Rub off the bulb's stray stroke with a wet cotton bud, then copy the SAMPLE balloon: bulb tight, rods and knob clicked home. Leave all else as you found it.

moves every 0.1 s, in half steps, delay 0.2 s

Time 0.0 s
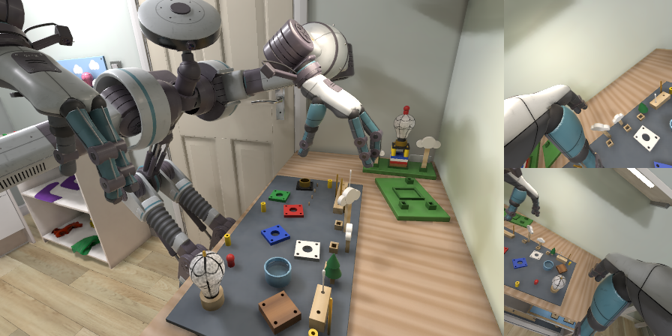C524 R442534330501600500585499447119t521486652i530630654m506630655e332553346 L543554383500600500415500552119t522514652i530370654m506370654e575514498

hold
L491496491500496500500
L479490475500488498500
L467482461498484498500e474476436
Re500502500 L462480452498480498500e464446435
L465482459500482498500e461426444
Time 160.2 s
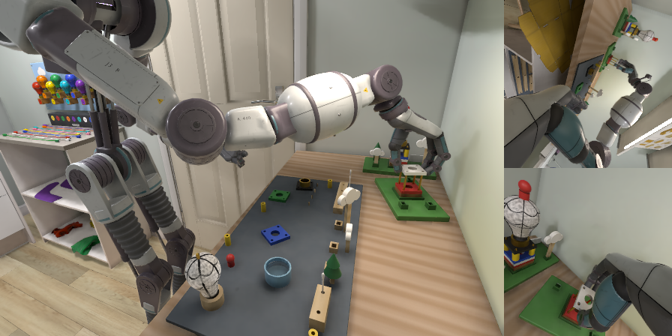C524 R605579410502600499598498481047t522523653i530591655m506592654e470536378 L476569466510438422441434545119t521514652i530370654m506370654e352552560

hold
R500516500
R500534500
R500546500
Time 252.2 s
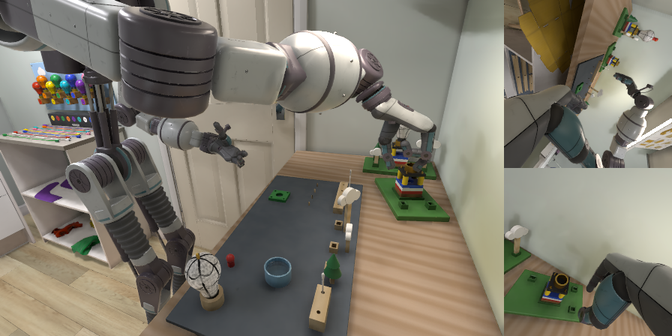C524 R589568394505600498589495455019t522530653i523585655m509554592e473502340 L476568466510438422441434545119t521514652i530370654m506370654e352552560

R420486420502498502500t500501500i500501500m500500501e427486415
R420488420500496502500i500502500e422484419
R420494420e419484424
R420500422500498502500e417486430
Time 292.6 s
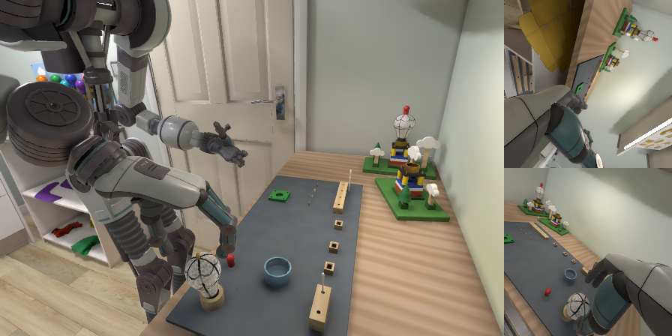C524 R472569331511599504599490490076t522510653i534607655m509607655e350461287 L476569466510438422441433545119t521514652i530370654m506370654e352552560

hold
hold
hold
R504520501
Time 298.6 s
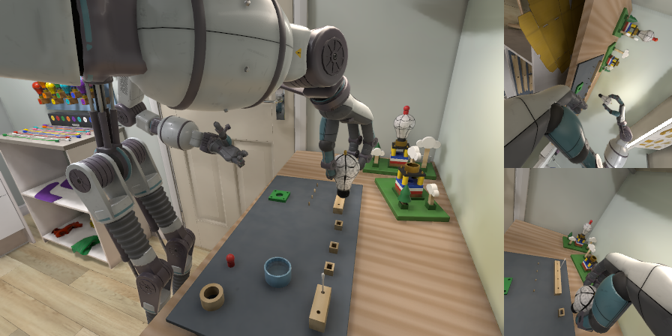C524 R549557377505600503584495554053t523519653i534592655m509593655e429486297 L476568466510438422441434545119t521514652i530370654m506370654e352552560

R597482560498476500500e601498570
R597482558496476499500e598500578
R597486560496476499500e597506586
R597482558498476500500e594504594
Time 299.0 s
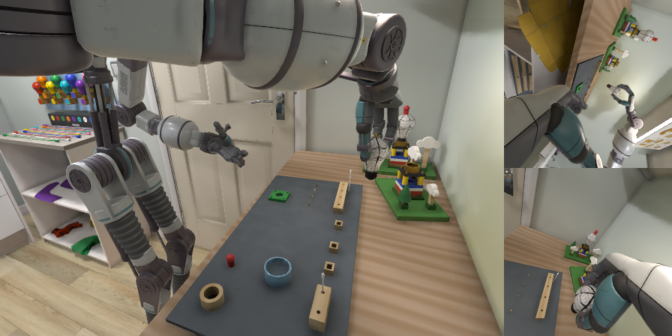C524 R569553389503600502573496569053t522519653i534592655m509593655e451486310 L476568466510438422441434546119t521514652i530370654m506370654e352553560

R597482558498476500500e591502603
R597484560498476500500e591498617
R595484559496476499500
R580496549496480499500
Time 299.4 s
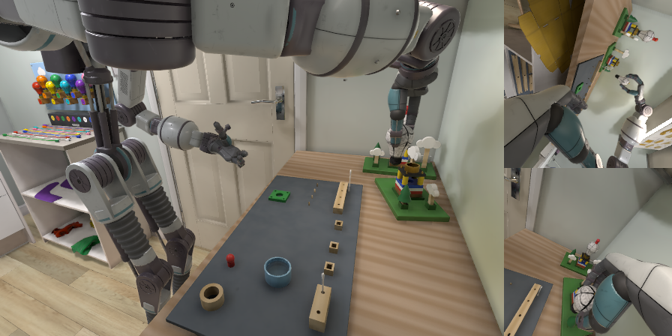C524 R590550401502600502559498580053t522519653i534592655m509593655e471487330 L476568466510438422441434545119t521514652i530370654m506370654e352552560

R560512536496486499500
R534526519
R514530504498498498500
R501522496
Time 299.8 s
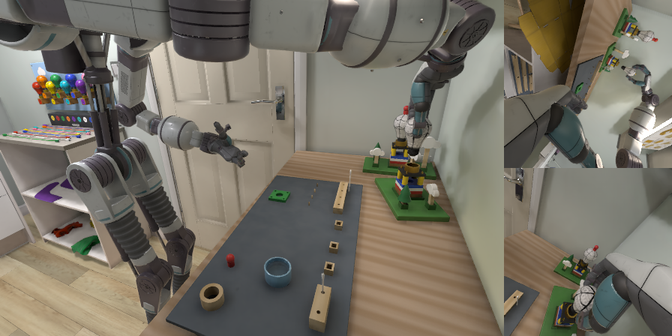C524 R605550411501600500548499588053t522519653i534592655m509593655e486486355 L476569466510438422441434546119t521514652i530370654m506370654e352552560

R499508496
hold
Rt499513499
hold
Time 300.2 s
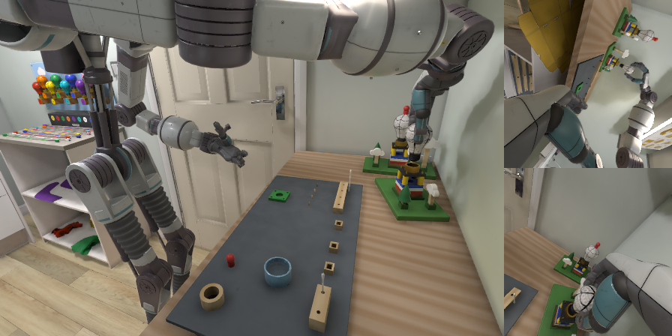C524 R605553410502600500548499588053t522519653i534592655m509593655e488488359 L476568466510438422441434545119t521514652i530370654m506370654e352552560

hold
hold
hold
hold
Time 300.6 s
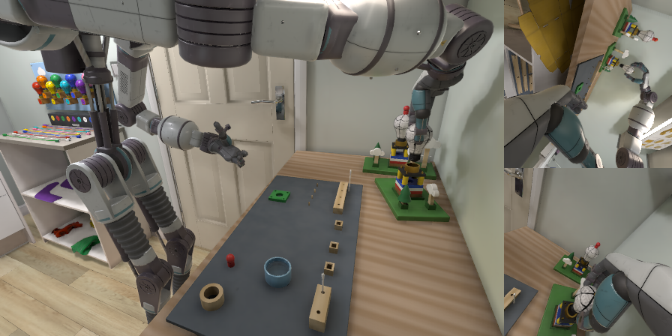C524 R605554410502600500548500588053t521519653i534592655m509593655e488488359 L476568466510438422441434545119t521514652i530370654m506370654e352552560

R500502500
R500506500
R498508498502498498500
R498510498
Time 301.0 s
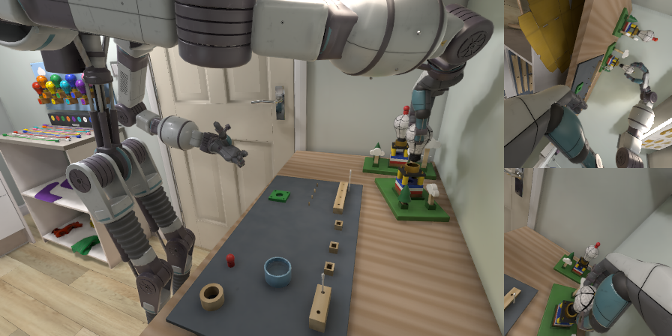C524 R605554410502600500548499588053t521519653i534592655m509593655e487489359 L476568466510438422441434545119t521514652i530370654m506370654e352552560

R498510498
R500510500
R500510500
R500510502
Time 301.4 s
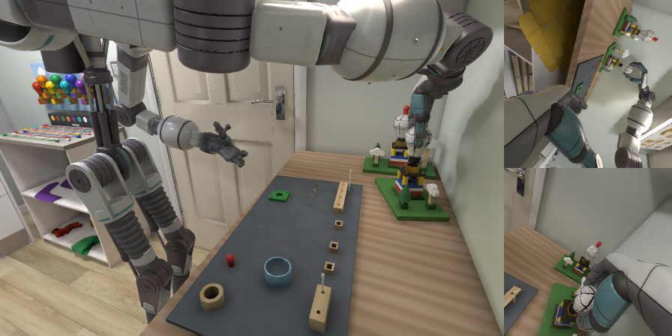C524 R605556410502600501547498588053t521519653i534592655m509593655e487490359 L476568466510438422441434545119t521514652i530370654m506370654e352552560

R500510500
R500510500
Rt501513498
hold
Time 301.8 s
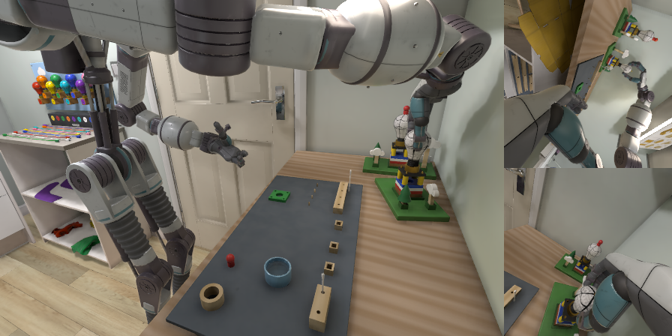C524 R605558410502600501547498588053t521519653i534592655m509593655e487491359 L476568466510438422441434545119t521514652i530370654m506370654e352552560

R500504500
hold
hold
R500506500500514500500
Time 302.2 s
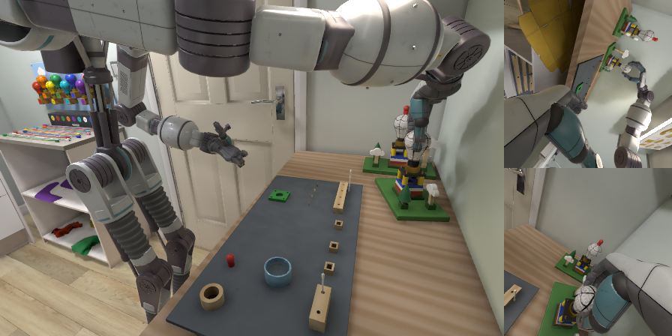C524 R605558410502600501547498588052t521519653i534592655m509593655e487491360 L476568466510438422441434545119t521514652i530370654m506370654e352552560

R500508500500530500500e485496462
R498508498500544500500e479490447
R498508498500556500500e479482445
R498508498502562500500e483476449
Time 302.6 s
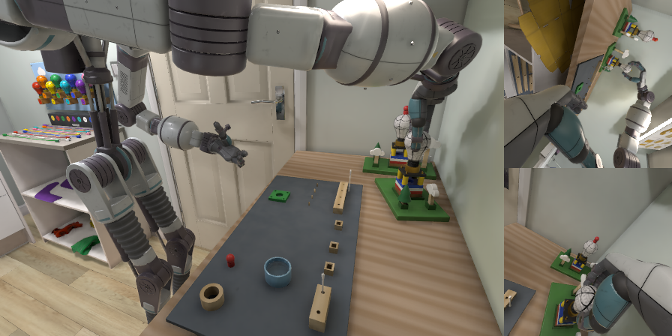C524 R605559410502600500559499581052t521519653i534592655m509593654e486491356 L476568466510438422441434546119t521514652i530370654m506370654e352552560

R498508500502560500500e485480460
R498508500502560500500t502513499e490484472
R498508500502560500500
R500504500500560500500
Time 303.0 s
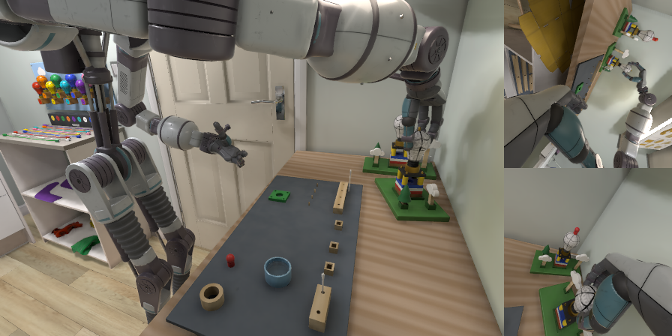C524 R605559410502600500587498550052t521520653i534592655m509593654e482486347 L476569466510438422441433545119t521514652i530370654m506370654e352552560

R500504498500564500500
R500502500500568498500
R500502500500572498500e514500528
R500502502500584500500
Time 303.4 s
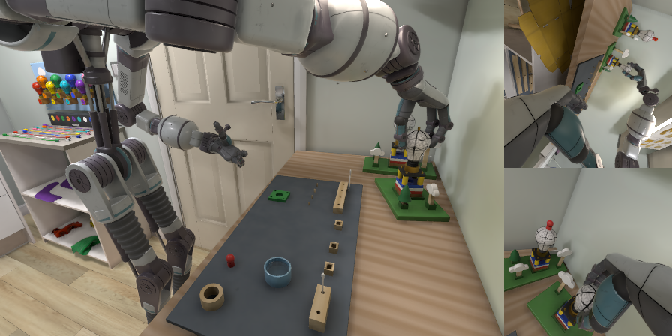C524 R605559410502600501600498507052t522520653i534592655m509593654e482484346 L476568466510438422441434546119t521514652i530370654m506370654e352552560

R502502500500598500500e534504573
R502504502500608500500
R502500502498614502500e544510623
R500500502498610502500
